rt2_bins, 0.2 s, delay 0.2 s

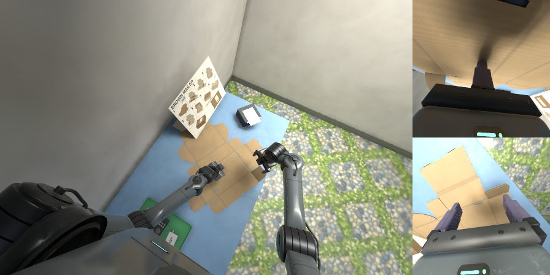R 518 -142 908, 0 0 -100, -61 -79 0, 94. L 404 31 820, 49 -23 -84, 43 90 0, 0. Base. Camera 209 28 1773, 32 18 -93, 49 -87 0

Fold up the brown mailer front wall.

0 129 128 117 127 129 132 1 127 128 126 128 129 128 254 128 128 128
